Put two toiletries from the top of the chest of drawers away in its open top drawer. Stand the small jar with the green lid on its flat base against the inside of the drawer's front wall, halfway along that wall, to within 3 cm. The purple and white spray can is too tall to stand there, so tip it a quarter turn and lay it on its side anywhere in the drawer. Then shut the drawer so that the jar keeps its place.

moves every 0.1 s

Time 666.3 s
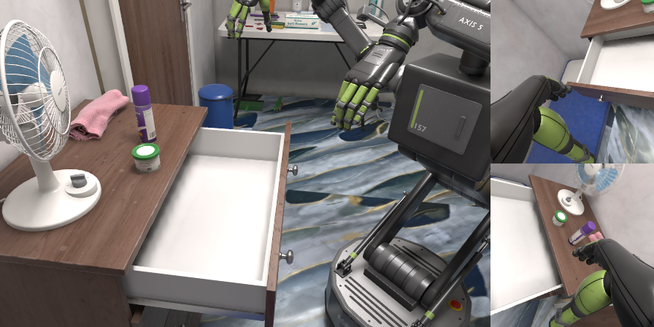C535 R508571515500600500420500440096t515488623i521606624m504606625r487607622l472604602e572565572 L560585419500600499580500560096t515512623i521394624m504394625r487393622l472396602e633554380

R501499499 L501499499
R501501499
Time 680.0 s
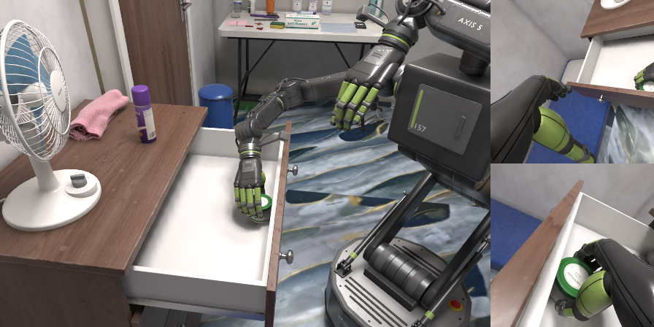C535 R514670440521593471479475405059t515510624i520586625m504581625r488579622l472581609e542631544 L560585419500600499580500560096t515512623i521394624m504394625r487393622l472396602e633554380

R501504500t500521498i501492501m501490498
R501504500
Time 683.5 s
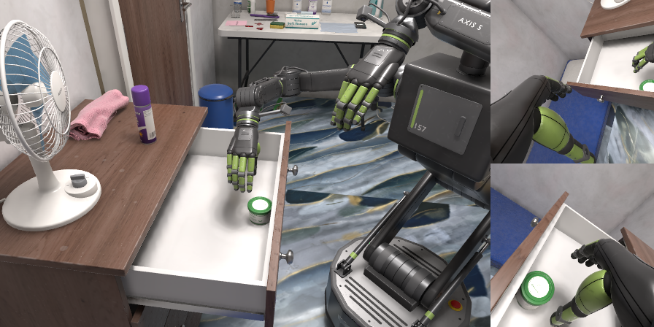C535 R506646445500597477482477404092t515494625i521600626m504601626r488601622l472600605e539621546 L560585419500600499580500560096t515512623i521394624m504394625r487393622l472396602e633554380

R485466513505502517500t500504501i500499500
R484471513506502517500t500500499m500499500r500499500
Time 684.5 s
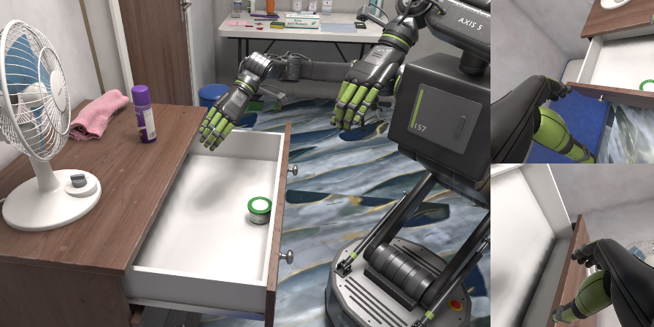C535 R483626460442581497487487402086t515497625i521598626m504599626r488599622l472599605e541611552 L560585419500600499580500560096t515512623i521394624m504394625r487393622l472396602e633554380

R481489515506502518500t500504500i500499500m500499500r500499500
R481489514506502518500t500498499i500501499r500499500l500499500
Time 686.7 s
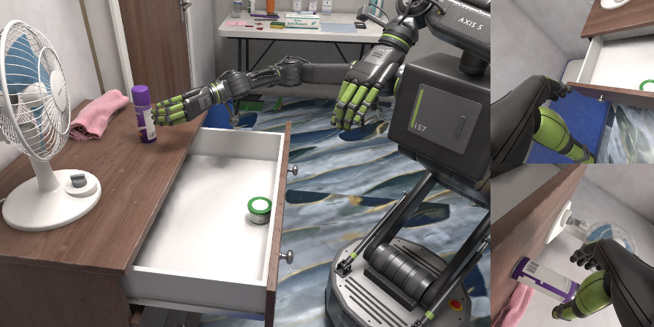C535 R445616477403517515485500401077t515501625i521592626m504593625r488593622l472596607e542615553 L560585419500600499580500560096t515512623i521394624m504394625r487393622l472396602e633554380

R475502502500499501500t500504499i500498499m500495500r500495500l500496502
R478501502t500504500m500495500r500495500l500496502
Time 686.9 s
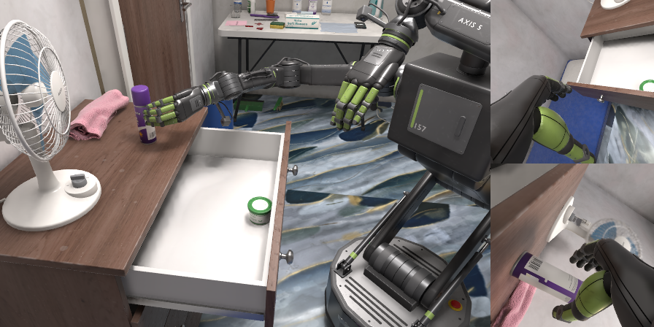C535 R439617477402517514486500401072t515503625i521590626m504590625r488590621l472594608e540616550 L560585419500600499580500560096t515512623i521394624m504394625r487393622l472396602e633554380

R481501502t500504500i500497500m500495500r500495500l500496502
R487500502t500504500i500495500m500495500r500496500l500496501
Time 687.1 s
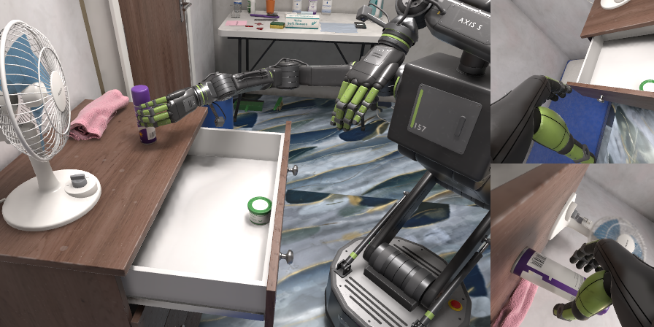C535 R435618478402517514486500401068t515505625i521589625m504587625r488587621l472591609e539616548 L560585419500600499580500560096t515512623i521394624m504394625r487393622l472396602e633554380

R493500501i500495500l500495501
R497499501t500503500
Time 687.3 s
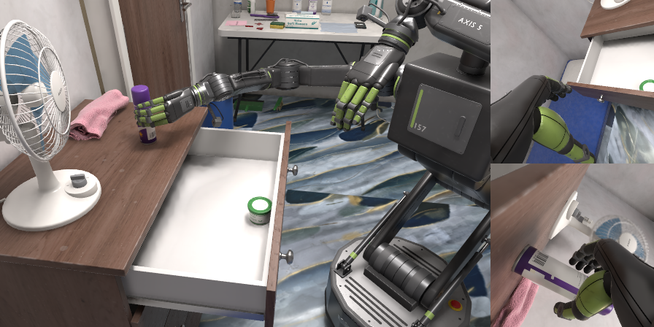C535 R434618478402517514486500401063t515507625i521585625m504585626r488586621l472588609e538615547 L560585419500600499580500560096t515512623i521394624m504394625r487393622l472396602e633554380

Rt500502500m500499500
Rt500510499i500495500m500497499
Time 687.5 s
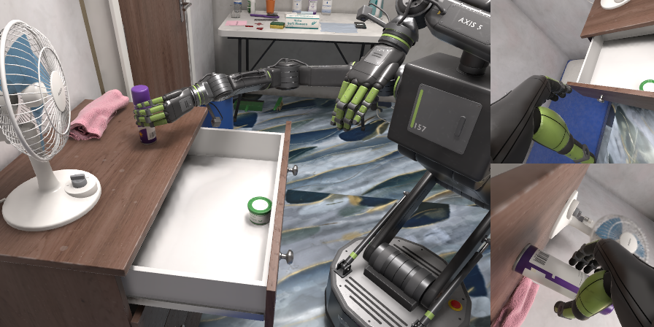C535 R433618478402517514486500401062t515508625i521585625m504584626r488586621l472587609e538615546 L560585419500600499580500560096t515512623i521394624m504394625r487393622l472396602e633554380

R502498499t500501500i500498500m500499500r500495500l500496500
Rt500509500i500494500m500496500r500492500l500493500
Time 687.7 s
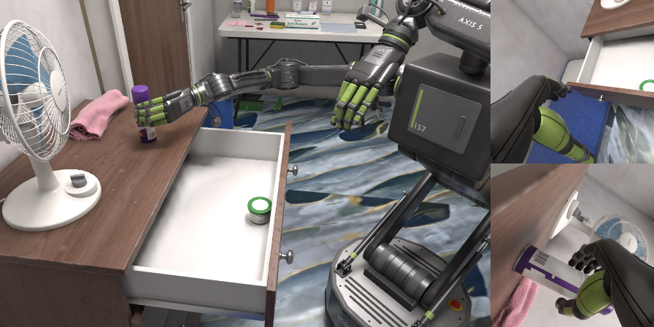C535 R434618478402517514486500401055t515512624i521582625m504583625r488583622l472584610e538615546 L560585419500600499580500560096t515512623i521394624m504394625r487393622l472396602e633554380

Rt500504500i500495500m500495500r500495500l500496500
Rt500504500r500495500l500496500
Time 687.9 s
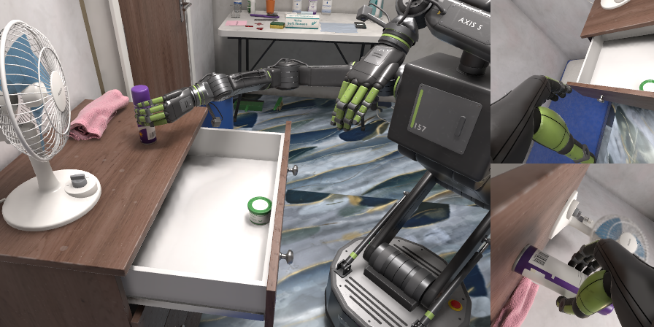C535 R434618478402517514486500401048t515516624i521578625m504579625r488579622l472581609e538615546 L560585419500600499580500560096t515512623i521394624m504394625r487393622l472396602e633554380

Rt500503500i500495500m500495500r499495500l500496500
Rt500504500i500495500m500495500
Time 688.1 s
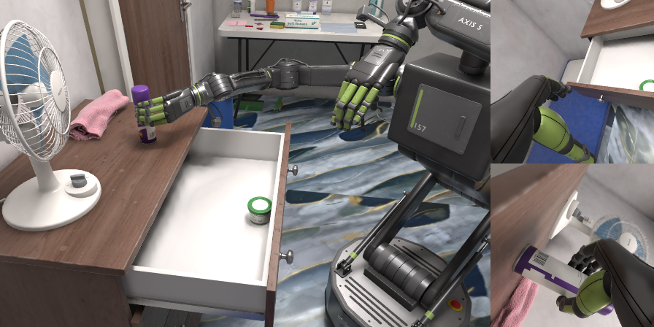C535 R434618478402517514486500401046t515516625i521577625m504577625r487576622l472578609e538615546 L560585419500600499580500560096t515512623i521394624m504394625r487393622l472396602e633554380

Rt500499500i501500500r500495500l500496500
Rt500502500i500499500m499500500r500499500l500495500
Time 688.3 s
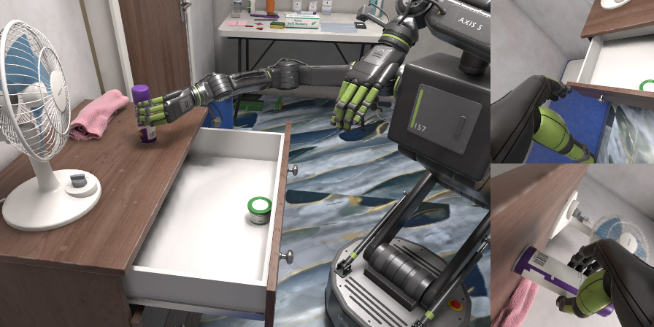C535 R434618478402517514486500401046t515515625i521576625m504575625r487575622l472576609e538615546 L560585419500600499580500560096t515512623i521394624m504394625r487393622l472396602e633554380

Rt500513498i500494499m500498499r500499500
Rt501524495i499489498m500496499r500498500
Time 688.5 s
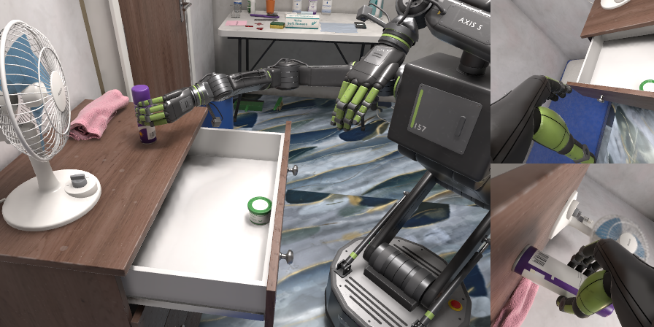C535 R434618478402517514486500401044t515517625i521575625m504576625r487575622l472574609e538615546 L560585419500600499580500560096t515512623i521394624m504394625r487393622l472396602e633554380

Rt502528493i499487497m500494498r500497499
Rt502526494r501496499
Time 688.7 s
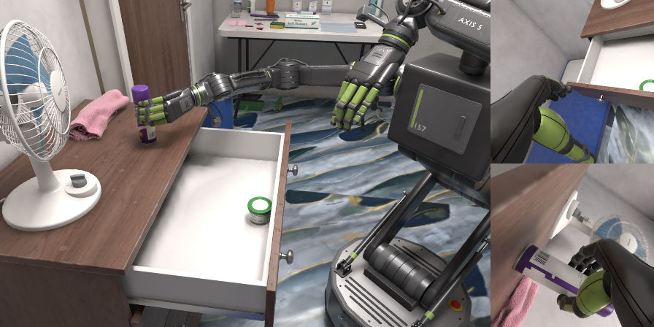C535 R434618478402517514486500401042t516518624i520575625m504575625r487575622l472574609e538615546 L560585419500600499580500560096t515512623i521394624m504394625r487393622l472396602e633554380

Rt502526493i500485497m500492498
Rl501498500
Rt501526494
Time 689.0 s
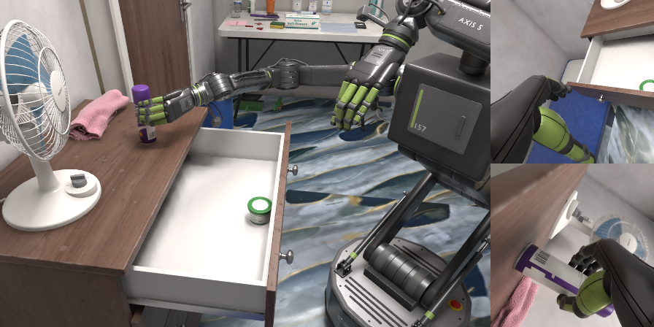C535 R434618478402517514486500401042t516518624i521575625m504575625r488575621l472573610e538615546 L560585419500600499580500560096t515512623i521394624m504394625r487393622l472396602e633554380

hold
R502496500499500499500
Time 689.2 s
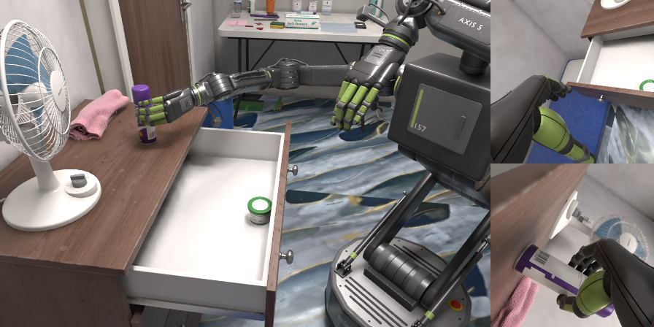C535 R434618478402517514486500401042t516518624i521575625m504575625r488575621l472573610e538615546 L560585419500600499580500560096t515512623i521394624m504394625r487393622l472396602e633554380

R504493500499500497500
R508487500499500495500
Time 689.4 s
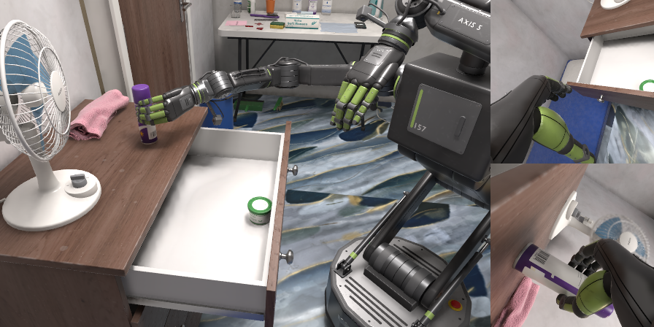C535 R434617478403520514486500401042t517518624i521575625m504575625r488574621l472573610e538614547 L560585419500600499580500560096t515512623i521394624m504394625r487393622l472396602e633554380

R512482500499500494500
R519481502498500490500
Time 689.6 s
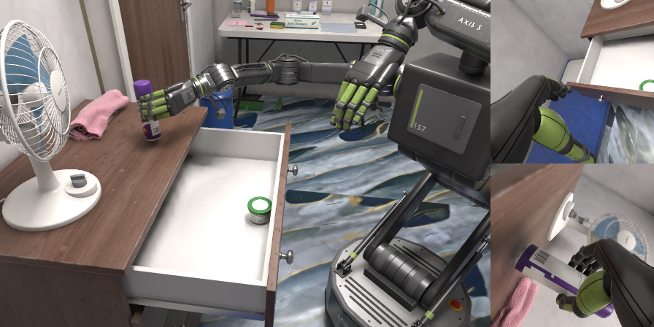C535 R437613478404526514486500401042t517518624i521575625m504575625r488574621l472573610e538612548 L560585419500600499580500560096t515512623i521394624m504394625r487393622l472396602e633554380

R525483503498500486500t499526493m501493499r500497500
R531488504498500484500
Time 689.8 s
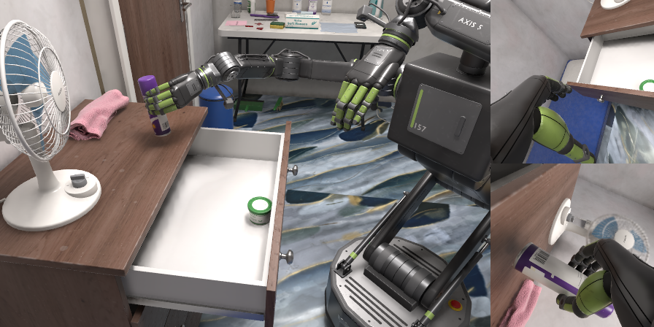C535 R443611479408537513486500401042t517518624i521575625m504575625r488574622l472573610e539609550 L560585419500600499580500560096t515512623i521394624m504394625r487393622l472396602e633554380

R535494505497500483500e506486514
R536498506497500482500e507489513
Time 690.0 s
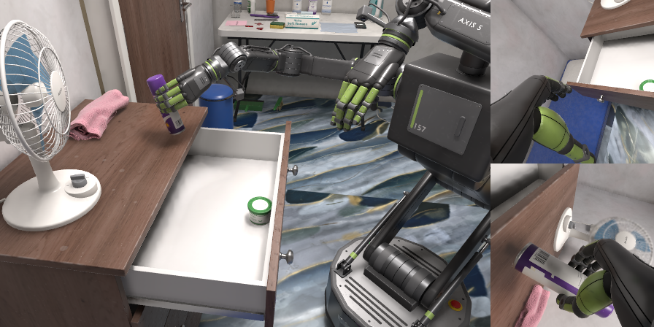C535 R451611480414549512486500401042t517518624i521575625m504575625r488574622l472573610e541606553 L560585419500600500580500560096t515512623i521394624m504394625r487393622l472396602e633554380

R537499507497500481500
R536502506497500482500
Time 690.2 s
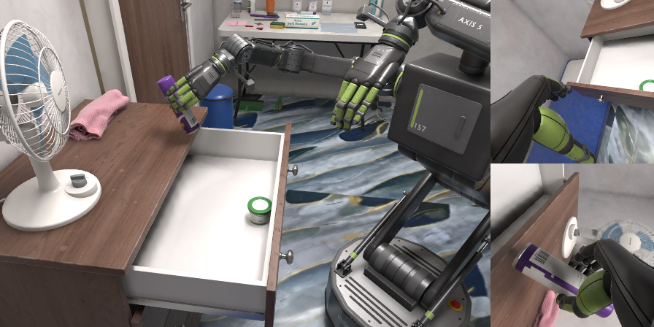C535 R457611481419558511486500401042t517518624i521575625m504575625r488574622l472573610e542604556 L560585419500600499580500560096t515512623i521394624m504394625r487393622l472396602e633554380

R536505506497500482500
R537508506497500481500
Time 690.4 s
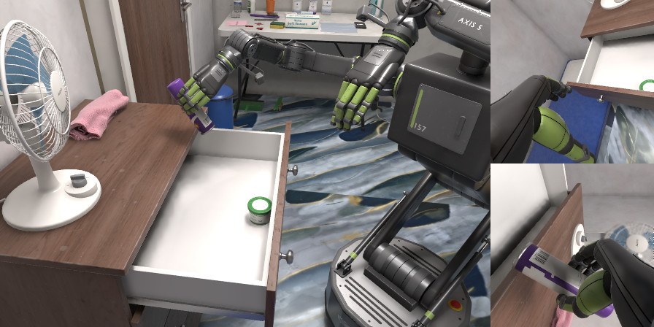C535 R467614483430571510486500401042t517518624i521575625m504575625r488574622l473573610e544604558 L560585419500600499580500560096t515512623i521394624m504394625r487393622l472396602e633554380

R536510507497500481500
R535513507497500482500t498526493r500496499
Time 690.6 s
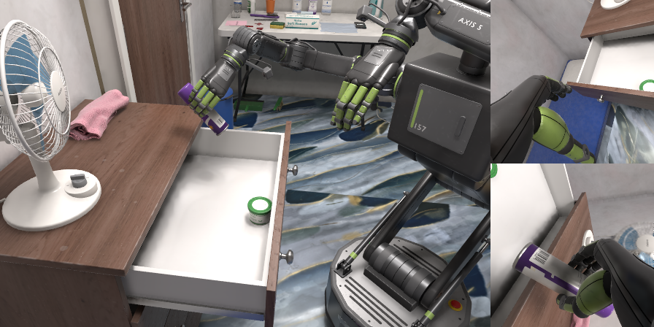C535 R475617485441580508486500401042t516518624i521575625m504575625r488574622l473573610e546603561 L560585419500600499580500560096t515512623i521394624m504394625r487393622l472396602e633554380

R535515507497500481500
R533517507497501481500
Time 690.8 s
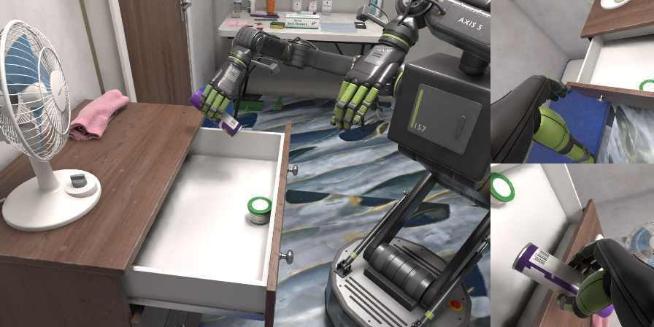C535 R483621486453588506486500401042t516518624i521575625m504575625r487574622l472573610e548603563 L560585419500600499580500560096t515512623i521394624m504394625r487393622l472396602e633554380

R530519507497501482500
R524525506497500482500
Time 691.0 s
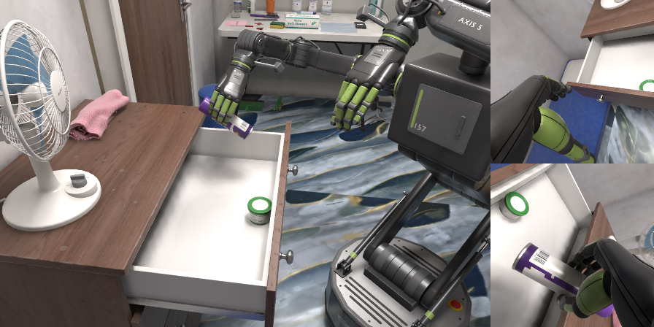C535 R490626488465594505486500401042t516518624i521575625m504575625r487574622l472573610e550604566 L560585419500600499580500560096t515512623i521394624m504394625r487393622l472396602e633554380

R516530507497500481500
R508537507497500481500
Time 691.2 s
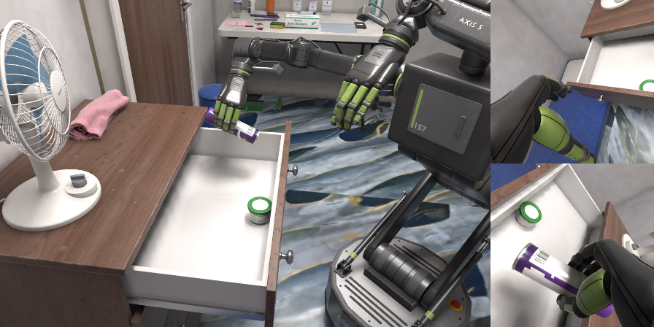C535 R492632489476597503486500401042t516518624i521575625m504575625r487574622l472573610e551604567 L560585419500600499580500560096t515512623i521394624m504394625r487393622l472396602e633554380

R502542507497500482500
R498545507497500482500
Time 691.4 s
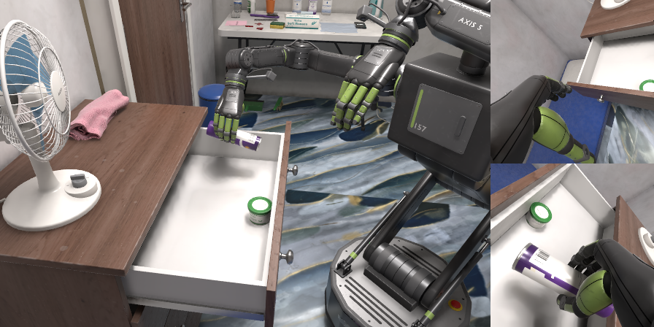C535 R493644491493600500486499401042t516518624i521575625m504575625r487574622l472573610e551606567 L560585419500600499580500560096t515512623i521394624m504394625r487393622l472396602e633554380

R496545506498500484500
R495543505498500486500
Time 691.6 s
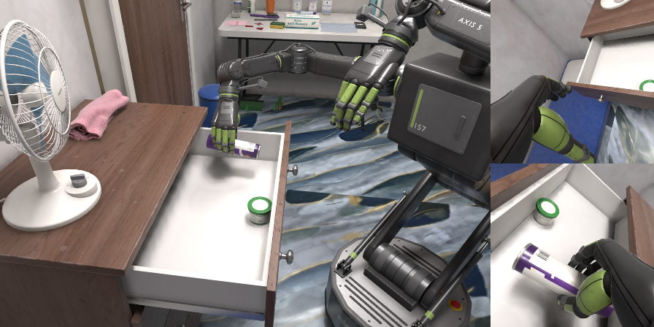C535 R492655492505600499485500401042t516518624i521575625m504575625r487574622l472573610e549608565 L560585419500600499580500560096t515512623i521394624m504394625r487393622l472396602e633554380

R495540504498500489500e491510488
R496531503499500493500
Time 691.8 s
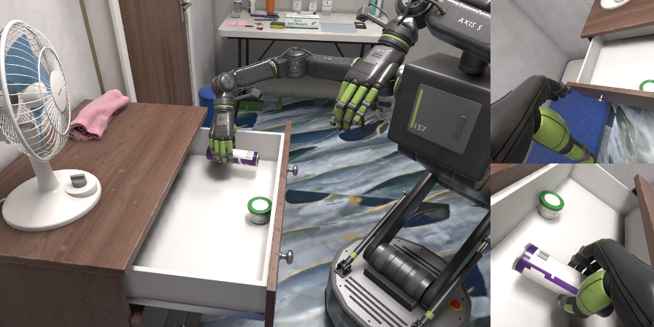C535 R491664493513599497485499401042t516518624i521575625m504575625r487574622l472573610e547610562 L560585419500600499580500560096t515512623i521394624m504394625r487393622l472396602e633554380

R497522502500500496500
R498515501500500498500
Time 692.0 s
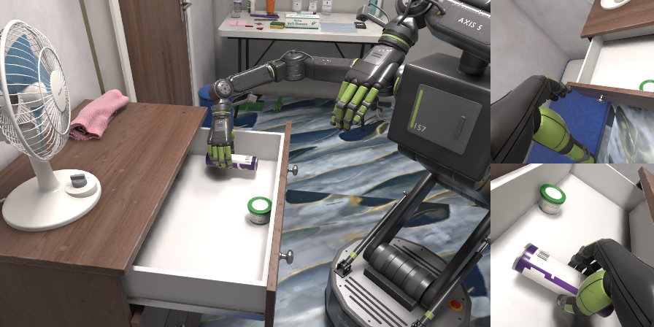C535 R491668494516599497486500401042t516518624i521575625m504575625r487574622l472573610e546612560 L560585419500600499580500560096t515512623i521394624m504394625r487393622l472396602e633554380

R499509500500500499500
R500503500
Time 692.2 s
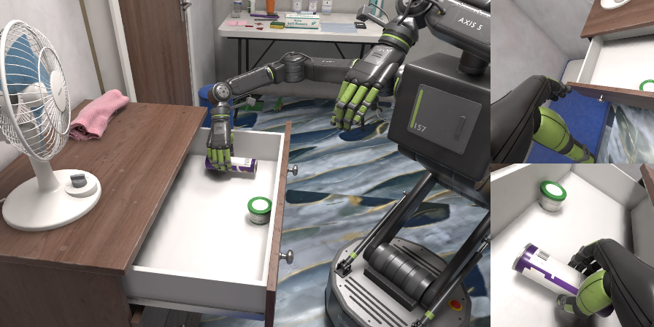C535 R490670494517599497486500401042t516518624i521575625m504575625r487574622l472573610e545613559 L560585419500600499580500560096t515512623i521394624m504394625r487393622l472396602e633554380

hold
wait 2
Rt498526493l500499500
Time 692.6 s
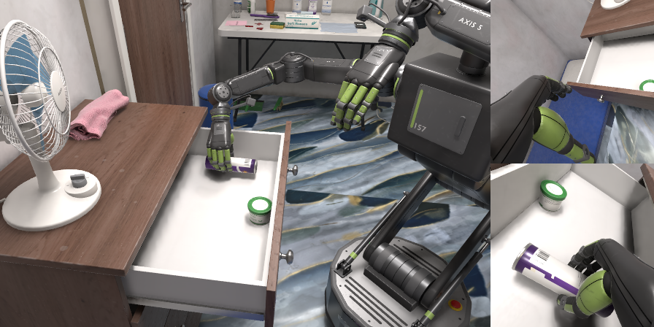C535 R490670494517599497485500401042t516518624i521575625m504575625r487574622l472573610e545613559 L560585419500600499580500560096t515512623i521394624m504394625r487393622l472396602e633554380

R501499500
R501501500
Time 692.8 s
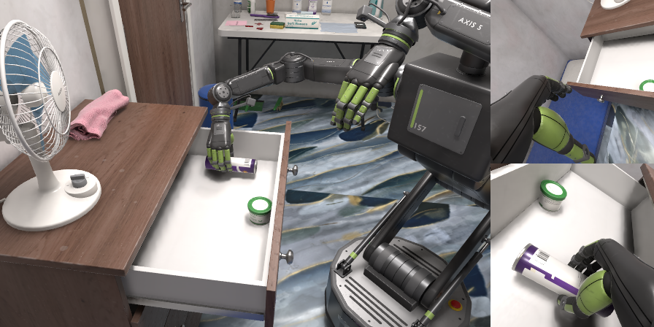C535 R490670494517599497485500401042t515518624i521575625m504575625r487574622l472573610e545613559 L560585419500600499580500560096t515512623i521394624m504394625r487393622l472396602e633554380

R501503500
R501504499
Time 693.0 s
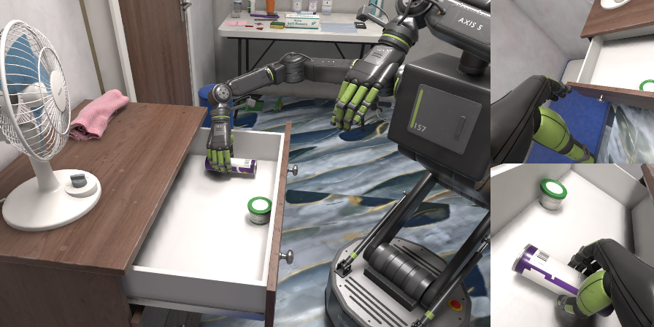C535 R490671494517599497485500401042t515518624i521575625m504575625r487574622l472573610e545614559 L560585419500600499580500560096t515512623i521394624m504394625r487393622l472396602e633554380

R502504499
R502504500
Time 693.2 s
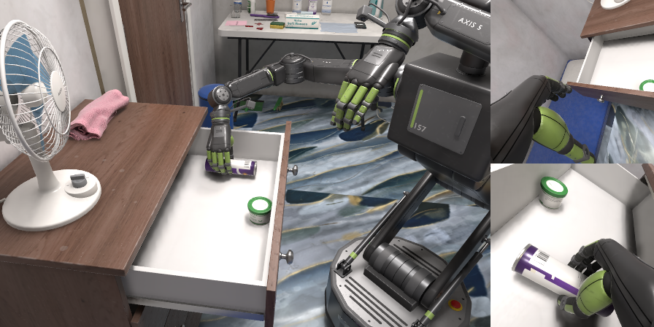C535 R490673494517599497485500401042t515518624i521575625m504575625r487574622l472573610e545614559 L560585419500600499580500560096t515512623i521394624m504394625r487393622l472396602e633554380

R501504500
R501503500
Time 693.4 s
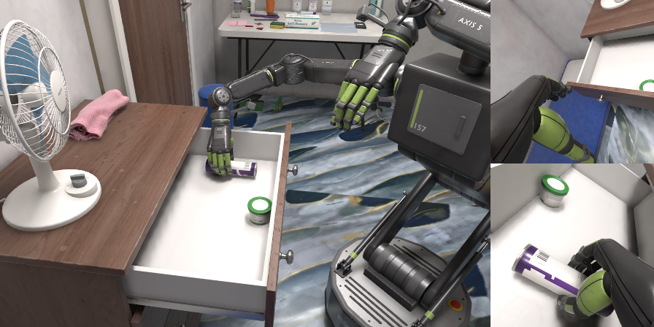C535 R490674494517599497485500401042t515518624i521575625m504575625r487574622l472573610e545615559 L560585419500600499580500560096t515512623i521394624m504394625r487393622l472396602e633554380

R501503500
R501498500
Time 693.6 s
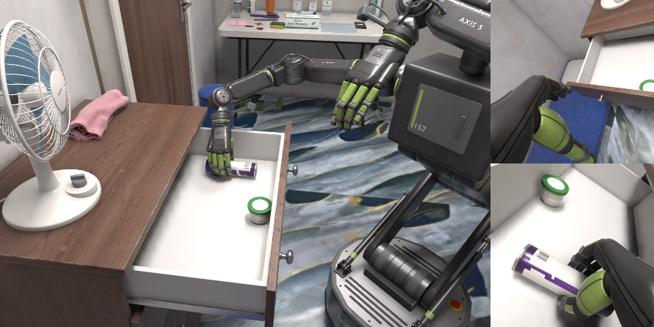C535 R490674494516599497485500401042t515518624i521574625m504574625r487574622l472573610e545615559 L560585419500600499580500560096t515512623i521394624m504394625r487393622l472396602e633554380

hold
hold
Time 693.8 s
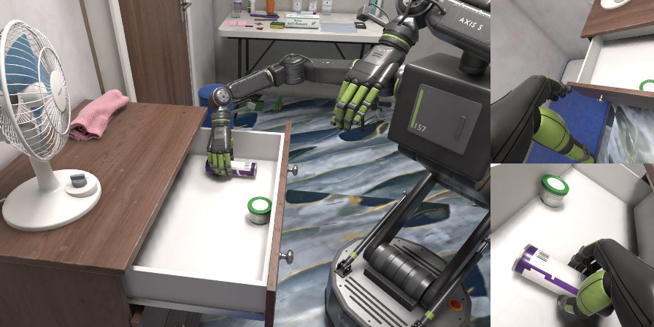C535 R490674494517599497485500401042t515518624i521574625m504575625r487574622l472573610e545615559 L560585419500600499580500560096t515512623i521394624m504394625r487393622l472396602e633554380

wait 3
Rt500514498i500493499m500497499r500498500l500499500
Rt501500500i500499500m500499500r500499500l500499500
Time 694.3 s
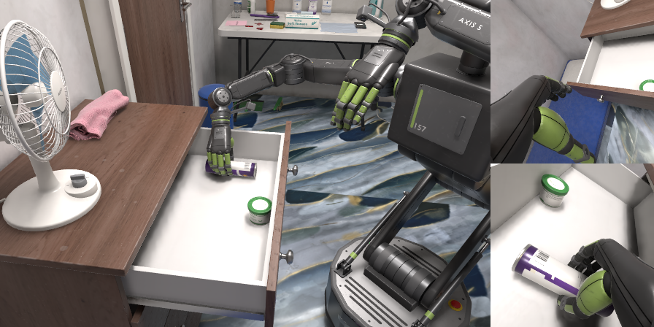C535 R490674494517599497485500401043t515517624i521575625m504575625r487574622l472573610e545615559 L560585419500600499580500560096t515512623i521394624m504394625r487393622l472396602e633554380

Rt500498500i500502500m500502500r500502500l500502500
Rt500496500i500504500m500504500r500504500l500505500
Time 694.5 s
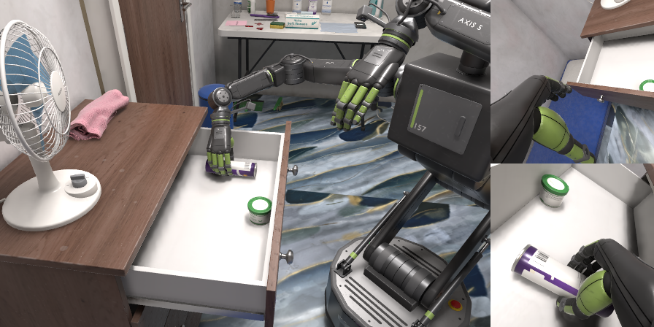C535 R490674494517599497485500401046t515515624i521576625m504576625r487575622l472574610e545615559 L560585419500600499580500560096t515512623i521394624m504394625r487393622l472396602e633554380

Rt500491500i500511500m500511500r500510500l500514500
Rt500491500i500511500r500510500l501511500
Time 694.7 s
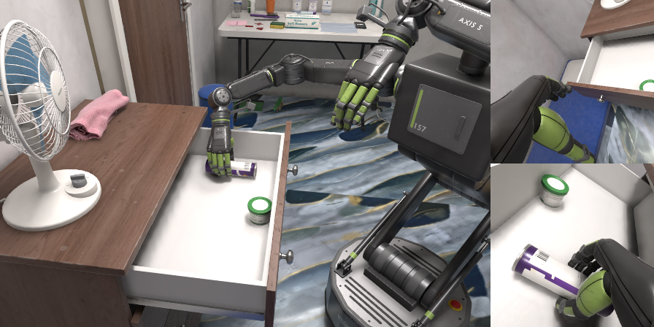C535 R490674494517599497485500401057t515510625i521582625m504582625r487581622l472583610e545615559 L560585419500600499580500560096t515512623i521394624m504394625r487393622l472396602e633554380

Rt500495500i500506500
Rm500502500l500503499
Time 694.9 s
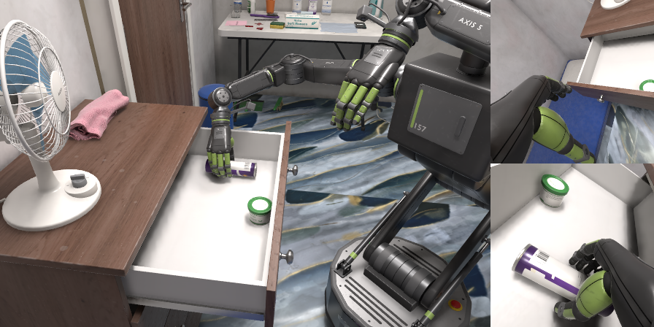C535 R490674494517599497485500401064t515507624i521586625m504586625r487586622l473586610e545615559 L560585419500600499580500560096t515512623i521394624m504394625r487393622l472396602e633554380

Rt500501500
hold
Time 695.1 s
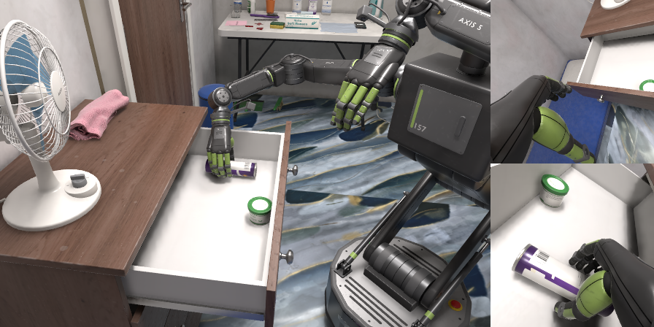C535 R490674494517599497485500401063t515508624i521586625m504586625r487586622l472588609e545615559 L560585419500600499580500560096t515512623i521394624m504394625r487393622l472396602e633554380

hold
R502496500i500501500r500501500
R503491499t500498500i500502500m500502500r500502500l501500501
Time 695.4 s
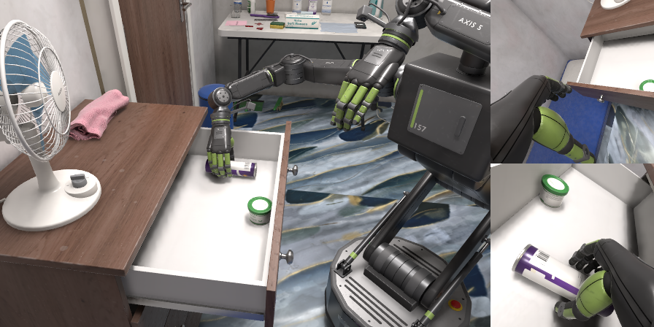C535 R490674494517599497485500401063t515508624i521586625m504586625r487586622l472588609e545614559 L560585419500600499580500560096t515512623i521394624m504394625r487393622l472396602e633554380

R505483498
R508476496500500501500t500497500i500502500m500503500r500502500
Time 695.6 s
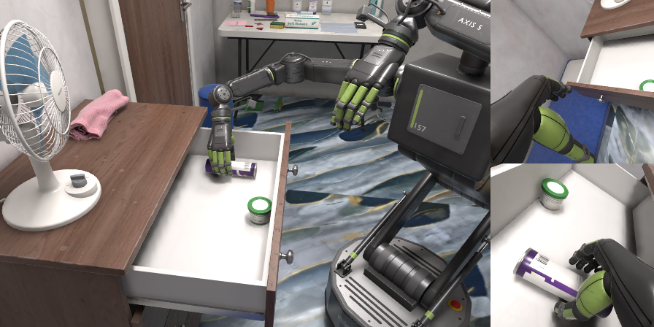C535 R491671493517599497485500401065t515507624i521587625m504587625r487587622l473589609e546613560 L560585419500600499580500560096t515512623i521394624m504394625r487393622l472396602e633554380

R513469492501499504500l500502499
R517464487501498506500t500499500m500501500l499502499
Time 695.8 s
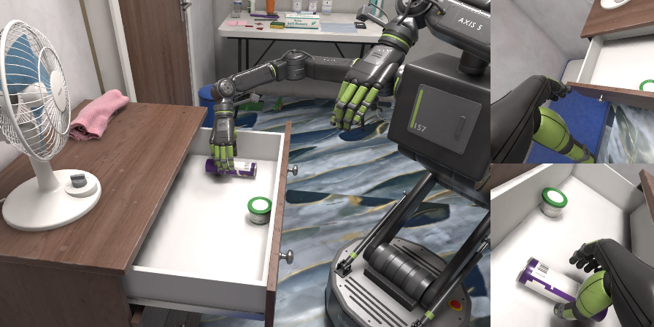C535 R493664492514599498486500401068t515505624i521588625m504588625r487588622l473588609e547611562 L560585419500600499580500560096t515512623i521394624m504394625r487393622l472396602e633554380

R521461480502498509500
R524462474503497511500t500501500i500499500r500499500l499500500
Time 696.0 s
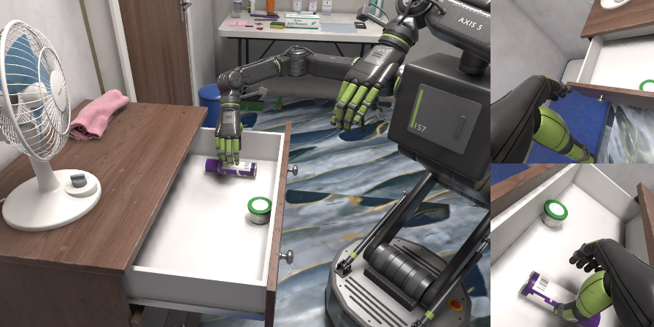C535 R496658489510600499487500401068t515505624i521588625m504589625r487588622l473590609e548609564 L560585419500600499580500560096t515512623i521394624m504394625r487393622l472396602e633554380

R526463471504497513500t500508500i500496500m500498500
R527464468504497514500t500503500i500497500m500497500r500497500l500498501
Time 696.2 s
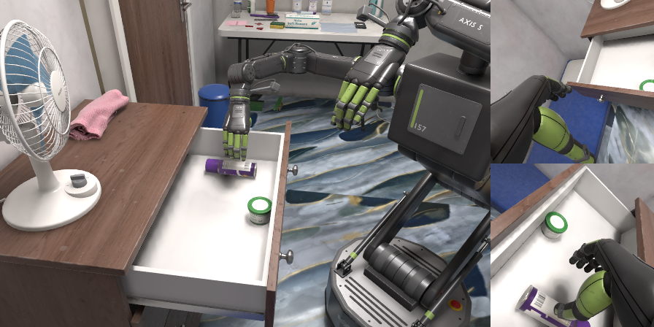C535 R503648482498600502490502401066t515507624i521587625m504588625r487588622l472590609e548608564 L560585419500600499580500560096t515512623i521394624m504394625r487393622l472396602e633554380

R529468467503496514500t500508500i500496500r500498500
R531473467503496514500t500501500i500498500m500496500r500497500l500496500
